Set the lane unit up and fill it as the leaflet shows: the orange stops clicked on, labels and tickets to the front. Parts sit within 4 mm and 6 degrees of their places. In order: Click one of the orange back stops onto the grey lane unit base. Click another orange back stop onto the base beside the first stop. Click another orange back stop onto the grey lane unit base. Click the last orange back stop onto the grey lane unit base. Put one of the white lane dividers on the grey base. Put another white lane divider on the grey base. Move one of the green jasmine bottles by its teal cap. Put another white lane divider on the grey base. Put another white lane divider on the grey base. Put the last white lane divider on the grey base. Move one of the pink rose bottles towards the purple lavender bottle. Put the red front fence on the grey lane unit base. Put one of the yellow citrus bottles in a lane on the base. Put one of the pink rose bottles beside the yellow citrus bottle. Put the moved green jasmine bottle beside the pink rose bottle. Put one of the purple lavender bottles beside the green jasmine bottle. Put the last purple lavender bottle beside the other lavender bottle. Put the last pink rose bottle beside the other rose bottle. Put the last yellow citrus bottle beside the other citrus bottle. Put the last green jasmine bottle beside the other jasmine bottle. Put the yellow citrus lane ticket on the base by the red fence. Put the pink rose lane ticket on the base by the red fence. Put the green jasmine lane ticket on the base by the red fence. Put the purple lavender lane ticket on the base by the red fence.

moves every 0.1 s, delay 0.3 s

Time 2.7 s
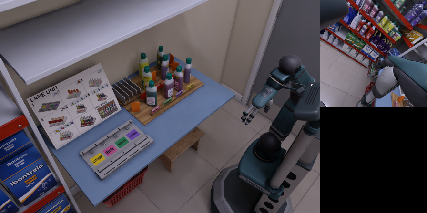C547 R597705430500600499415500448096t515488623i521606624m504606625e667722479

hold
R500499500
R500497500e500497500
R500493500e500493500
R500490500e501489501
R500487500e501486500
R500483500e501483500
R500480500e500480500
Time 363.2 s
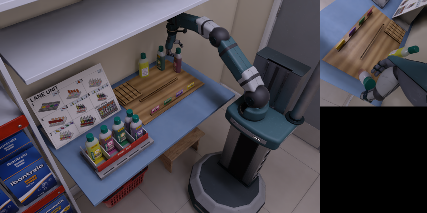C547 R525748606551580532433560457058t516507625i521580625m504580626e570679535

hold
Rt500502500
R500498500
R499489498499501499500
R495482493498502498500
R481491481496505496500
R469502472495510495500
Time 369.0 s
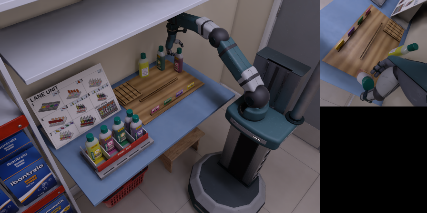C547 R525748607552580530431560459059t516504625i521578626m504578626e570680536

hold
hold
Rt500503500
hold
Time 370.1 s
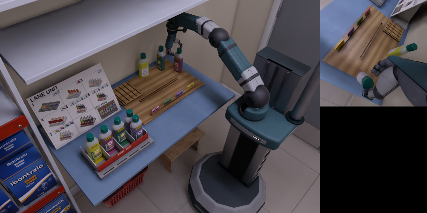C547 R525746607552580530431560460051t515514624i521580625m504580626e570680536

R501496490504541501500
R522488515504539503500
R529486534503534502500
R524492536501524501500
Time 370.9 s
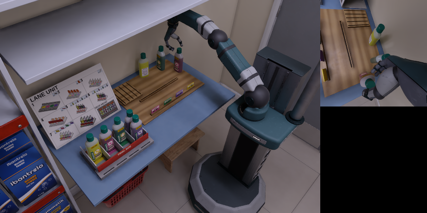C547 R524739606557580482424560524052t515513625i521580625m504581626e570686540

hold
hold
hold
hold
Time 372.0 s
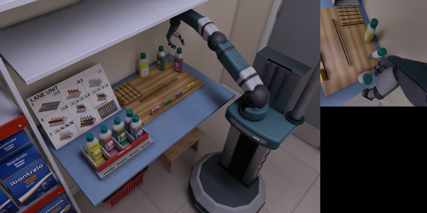C547 R527739609556580479425560528052t515513625i521580625m504580626e570690543

R500512500t500504500i500495500m500494500
R500505500t500501500i500495500m500494500
Rt500501499i500495500m500494499
Ri500495500m500494499
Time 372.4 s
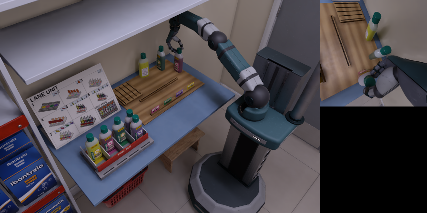C547 R526747609556580479425560528040t515518625i521573625m504572626e570689542

Ri500495500m500494500
Rt500501500i500495500m500498500
Ri500499500
Rt501507500i500498499m501499499
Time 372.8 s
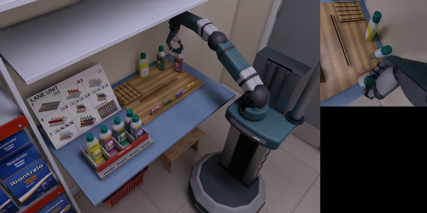C547 R526747609556580479425560528036t515516624i521568625m504565625e570689542

Rt501510499i500497499
hold
Rm500498499
R500501500500498500500
R500501498500487500500
R500501496500475500500
R500501495500469500500
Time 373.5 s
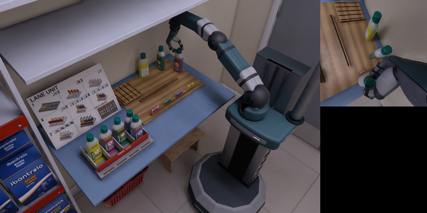C547 R526747609556580479425560528034t515516624i521566625m504565625e570689542

R500501496500470500500
R500501498500480500500
hold
Rt498510499i500496499m500498499
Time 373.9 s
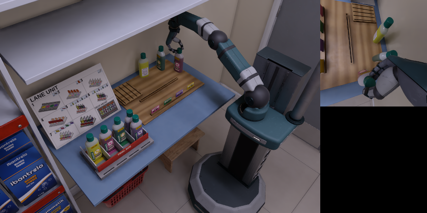C547 R527747608560580495420560506034t516516624i521566625m504564625e570686540

Rt498511499
Rt498508499i500497499
Rt500503500i500499500m500499500
Rt501499500i500502500m500501500
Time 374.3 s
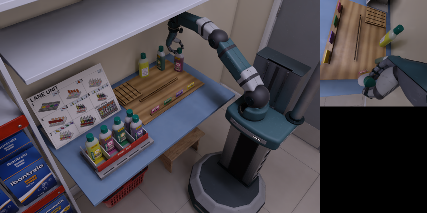C547 R527747608560580506420560493033t517516624i521565625m504564625e570684539

Rt501497500i500504500m500504500
Rt500495500i500506500m500506500
Rt499491500i500514500m500515500
hold
Rt499499500
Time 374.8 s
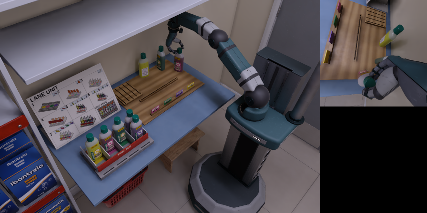C547 R527747608560580506421560493037t517514624i521566625m504565625e570684539

Rt499506500
hold
hold
Rt500502500
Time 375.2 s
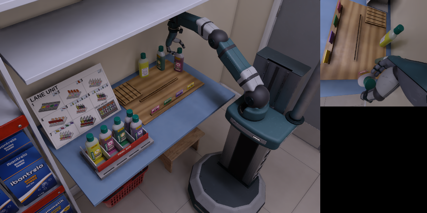C547 R527748608560580506421560492058t516507624i521579625m504579625e570684539

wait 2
R499498499
R498489498
R496482494501499501500
R485493481503498502500
R474510466506497505500
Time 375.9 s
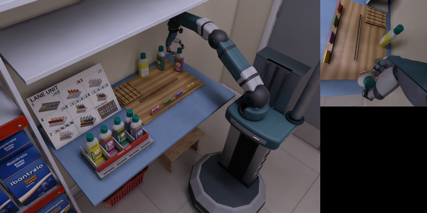C547 R526747608560580506421560492052t515513624i521580625m504580625e570684539

R467517458513494511500
R470511460520492517500
R486491475527492524500
R503473494531495527500
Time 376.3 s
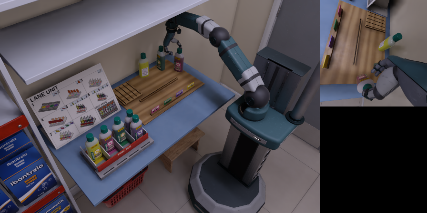C547 R520746601557581510419558493052t515513624i521580625m504580625e570676533

R520463512530500525500
R530466524526505521500
R534478532521508517500
R534492532517509514500
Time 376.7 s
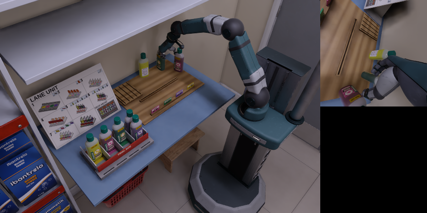C547 R513744593529585545405532500052t515513624i521580625m504580625e581654514

R525506523511507509500
R513515512
R504513505502501501500
hold
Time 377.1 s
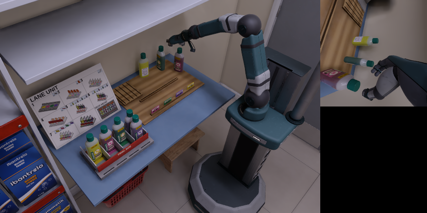C547 R525733605514572568401504516052t515513624i521580625m504580625e593647507

hold
hold
hold
hold
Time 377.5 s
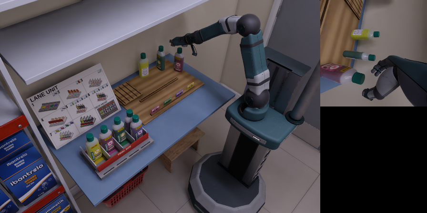C547 R528738608513569571402500519052t515513624i521580625m504580625e592648509

hold
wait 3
R500510500t500505500i500495500m500495500
R500519500
R500524500t500505500i500495500
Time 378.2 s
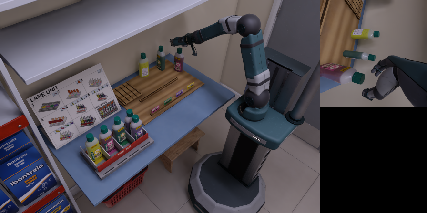C547 R529738608513569571402500519052t515513624i521580625m504580625e592648509

R500521500t500504500i500495500m500495500
R501513500t500504500i500495500
R500505500t500504500i500495500m500495500
Rt500504500i500496500m500496500
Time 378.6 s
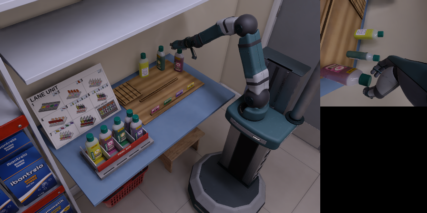C547 R529745608513569571402500519042t515518625i521575625m504575625e590649512

Rt500505500i500496500m500496500
Rt500505500i500496500m500496500
Rt499500500i500496500m500496500
Rt500499500i500501500m500496500
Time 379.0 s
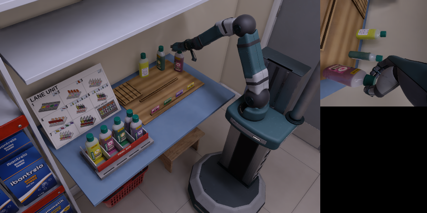C547 R529747608513569571402500519032t515522625i521569625m504570625e589651513

Ri500501500m500495500
Rt500506499i500497500m500500499
Rt501513497i500492498m500499499
Rt501516497i500491498m500498499
Rt501514497m500496499
hold
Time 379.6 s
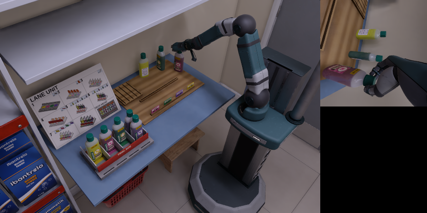C547 R529747608513569571402500519028t515523625i521567626m504566625e589651513

R500498500i499492498
R500489500
R500480500
R500483500t500515496i499490497m500495498
R501492499t500516496i500489497
R500498500t500517496i500488497m501494498
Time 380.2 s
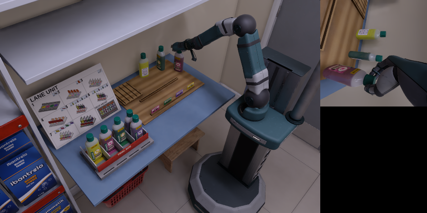C547 R529746608514569571402500519026t516525624i521566625m504566625e590650513

hold
hold
Rt501517495
hold
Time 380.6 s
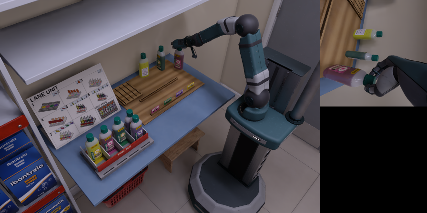C547 R529742608513569571402500519026t516525624i522566625m504566625e591649511

hold
hold
hold
hold
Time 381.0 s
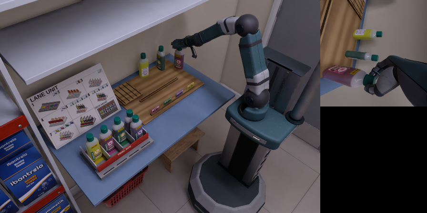C547 R528742608513569571402500519025t516525624i522566626m505566625e591649511

R497492492500499500500
R492484482500497500500
R486477469500494500500
R482474460500492500500
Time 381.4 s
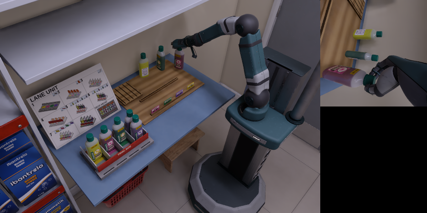C547 R529742608513569571402500519025t516525624i522566626m505566625e591649511

R479472453500491500500
R477472449500490500500
R477472447500489500500
R478473446500489500500
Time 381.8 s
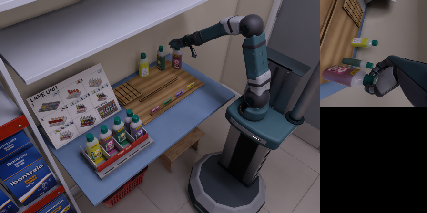C547 R523734597508569572401500512025t516525624i522566626m505566625e594645502

R478474445500489500500
R479475444500488500500
R479476444500488500500
R480477443500488500500
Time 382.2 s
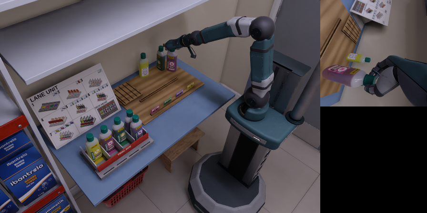C547 R514722576498569573400500497025t516525624i522566626m505566625e601641490

R481479442500487500500
R481480441500487500500
R481482440499486500500
R480483440499486500500
